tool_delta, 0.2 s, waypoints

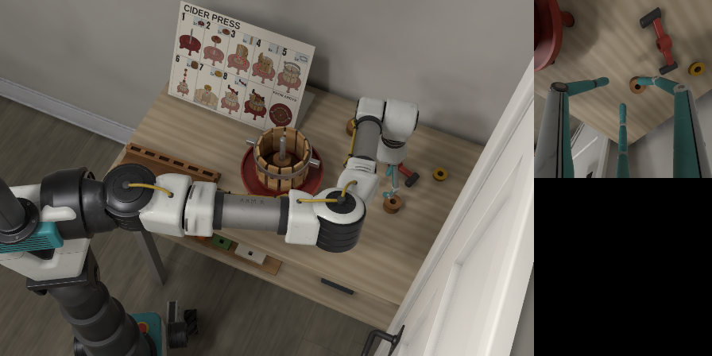R 292 1476 843, -1 100 -1, 98 1 -20, 61, tips 0 -37 199, 32 19 199, -32 18 199. Base. Camera 1595, 0 87 50, 100 1 0

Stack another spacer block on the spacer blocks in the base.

R500540534499501501500t500500500i501500500m500500500
